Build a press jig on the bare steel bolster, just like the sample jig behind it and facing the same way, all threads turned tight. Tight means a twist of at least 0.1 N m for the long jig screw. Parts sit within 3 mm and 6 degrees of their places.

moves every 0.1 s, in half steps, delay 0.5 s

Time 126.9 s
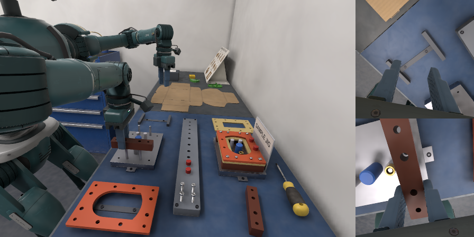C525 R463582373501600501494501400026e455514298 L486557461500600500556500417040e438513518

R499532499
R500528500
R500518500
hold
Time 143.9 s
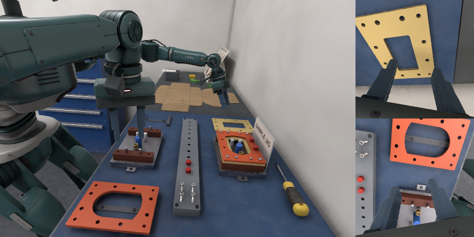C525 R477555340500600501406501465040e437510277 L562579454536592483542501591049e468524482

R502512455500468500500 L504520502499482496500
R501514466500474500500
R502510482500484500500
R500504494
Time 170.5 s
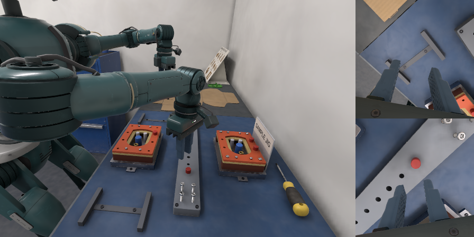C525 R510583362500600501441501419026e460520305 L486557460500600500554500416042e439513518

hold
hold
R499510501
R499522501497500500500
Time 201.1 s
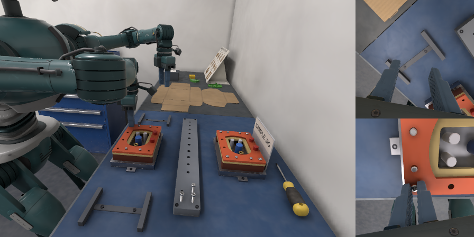C525 R460584411500600502504502400009e468520335 L486557460500600500554500416042e439513518

R502500496499612499500
R500500497500610500500
R500500497500612500500
R500500497499612501500
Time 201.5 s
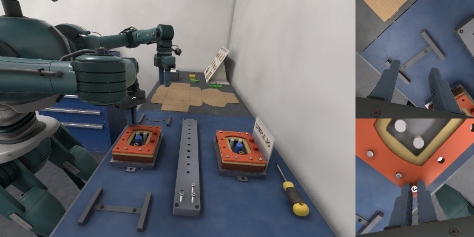C525 R460584411499600502429501430009e468521335 L487557460500600500554500416042e439513518

R500500497499612501500
R500500497499612501500
R500500497499612501500
R500500497497612500500
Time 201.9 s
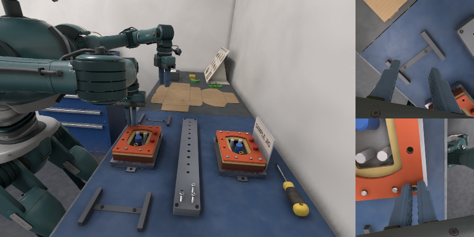C525 R460584411500600502400500505009e468520335 L487557460500600500554500416042e439513518

R500500497499612499500
R499500499500610500500
R499500499500604500500
R499500499499566501500
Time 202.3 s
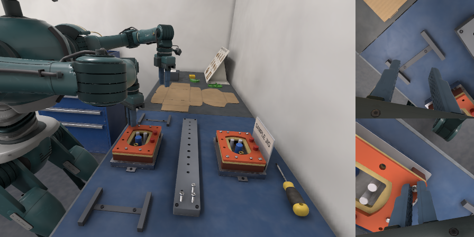C525 R460584411500600502437499578009e468521335 L487557460500600500554500416042e439513518

hold
R499500499500504500500
R499500499500500500500
R499500499500500500510
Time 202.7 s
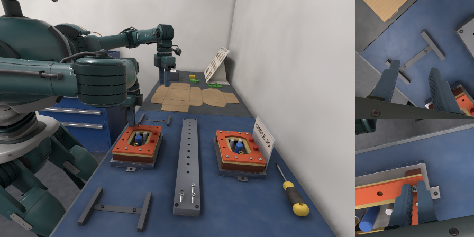C525 R460584411500600501515499599009e468522335 L487557460500600500554500416042e439513518

R499500499500500500506
hold
hold
R500500500500492500500
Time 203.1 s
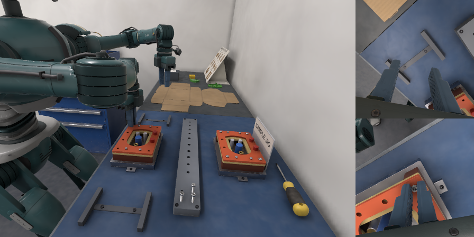C525 R460584411500600501534499594009e468522335 L487557460500600500554500416042e439513518

R500500500500452500500
R500500500500412500500
R501500501500394500500
R501500501500388500500
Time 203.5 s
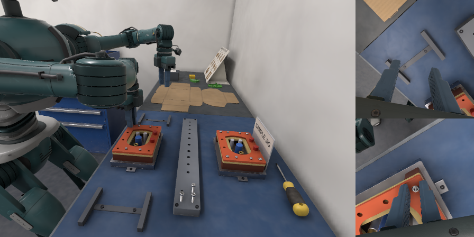C525 R460584411500600501534499594015e468522335 L487557460500600500554500416042e439513518

R500500500500388500500
R499500499500390500500
R500500500500390500500
R500500500500388500500
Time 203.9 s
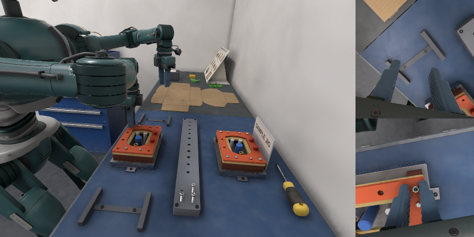C525 R460584411500600501491499600015e468522335 L487557460500600500554500416042e439513518

R500500500500388500500
R500500500500388500500
R500500500500388500500
R500500500500388500500
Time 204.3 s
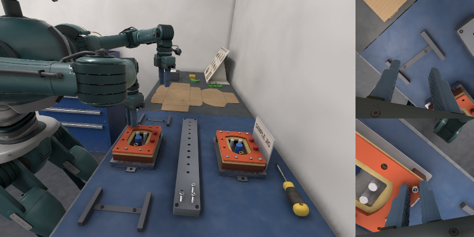C525 R460584411500600501420499560015e468521335 L487557460500600500554500416042e439513518

R500500500500388500500
R500500500500390500500e500492497
R500500500500388500500
R500500500500388500500
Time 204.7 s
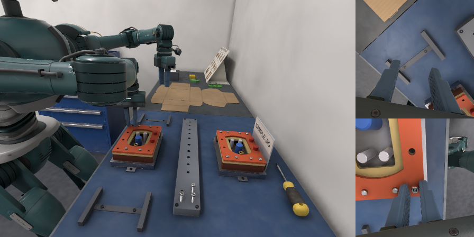C525 R460584411500600501402500481015e468521335 L487557460500600500554500416042e439513518

R500500500500388500500
R500500500500390500500
R500500500500388500500
R500500500500390500500
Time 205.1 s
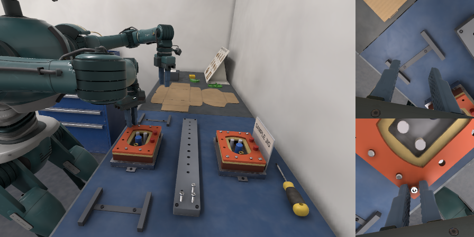C525 R460584411500600502448501414015e468520335 L487557460500600500554500416042e439513518

R500500500500390500500
R500500500500396500500
R500500500500434500500
hold
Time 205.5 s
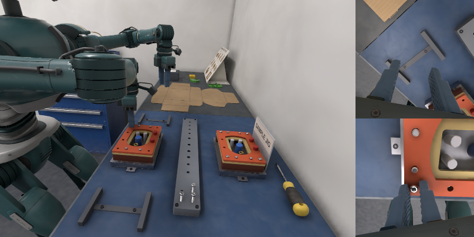C525 R460584411500600502529502404015e468520335 L487557460500600500554500416042e439513518

hold
R500500500500500500485
hold
hold
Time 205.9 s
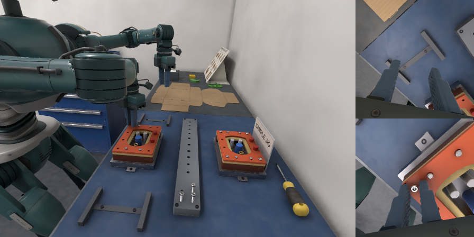C525 R460584411499600502587501452015e468520335 L487557460500600500554500416042e439513518

hold
R500500500500508500500
R500500500500546500500
R500500500499588499500
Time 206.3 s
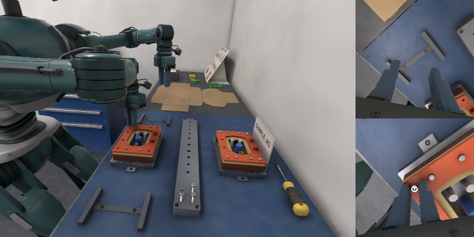C525 R460584411499600502589501455010e468520335 L487557460500600500554500416042e439513518

R500500500500608500500
R501500499500610500500
R501500499500610500500
R501500499500612500500
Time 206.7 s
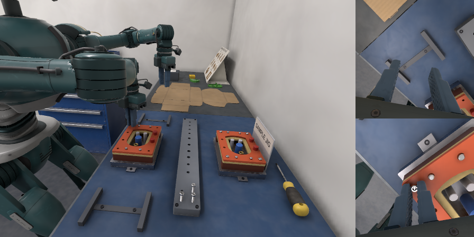C525 R460584411499600502586502449009e468520335 L487557460500600500554500416042e439513518

R501500499500612500500e500496500
R501500499500614500500
R501500499500612500500
R503500497499612501500
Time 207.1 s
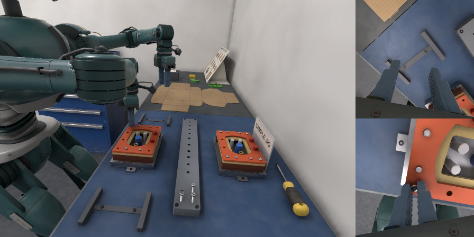C525 R460584411500600502525502403009e468520335 L486557460500600500554500416042e439513518

R503500497499612501500
R502500496499612499500
R502500496499612499500
R500500497500610500500
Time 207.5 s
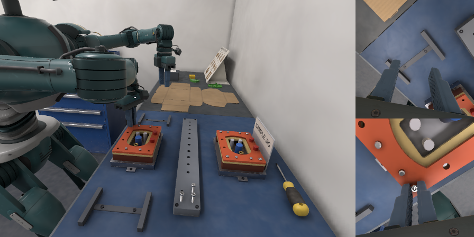C525 R460584411500600502445502417009e468520335 L487557460500600500554500416042e439512518

R500500497499612501500
R500500497499610501500
R500500497499612501500
R500500497499612501500
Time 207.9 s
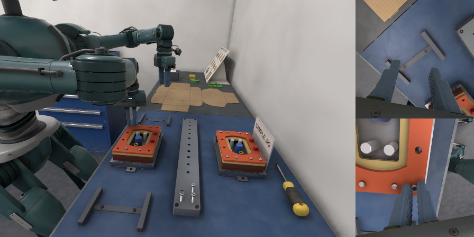C525 R460584411500600502401500485009e468521335 L487557460500600500554500416042e439512518

R500500497497612500500e501494501
R500500497499612499500
R499500499500610500500
R499500499500604500500
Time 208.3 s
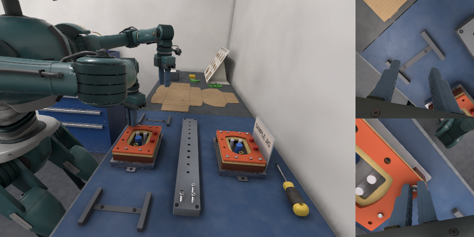C525 R460584411500600502422499563009e468521335 L487557460500600500554500416042e439512518

R499500499499566501500
hold
hold
R499500499500500500500
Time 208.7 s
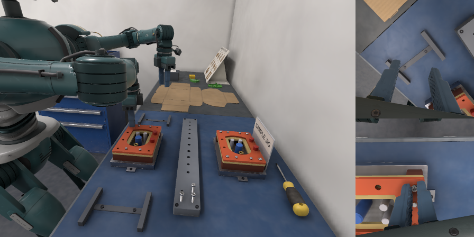C525 R460584411500600501495499600009e468521335 L487557460500600500554500416042e439513518

hold
hold
R499500499500500500510
R499500499500500500506
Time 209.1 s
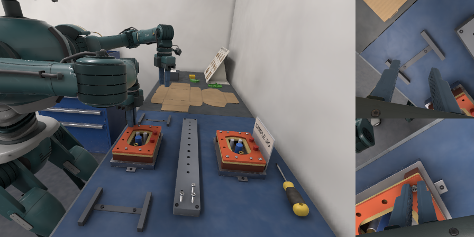C525 R460584411500600501534499594009e468522335 L487557460500600500554500416042e439513518

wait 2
R500500500500492500500
R500500500500452500500
R500500500500412500500
R500500500500392500500
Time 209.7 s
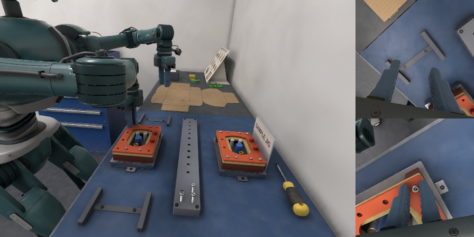C525 R460584411500600501534499594015e468522335 L486557460500600500554500416042e439513518

R500500500500388500500
R500500500500390500500
R501500501500390500500
R501500501500390500500
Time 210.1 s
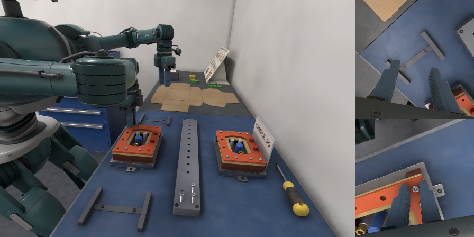C525 R460584411500600501510499599015e468522335 L487557460500600500554500416042e439513518

R500500500500390500500
R500500500500388500500
R500500500500388500500
R500500500500388500500
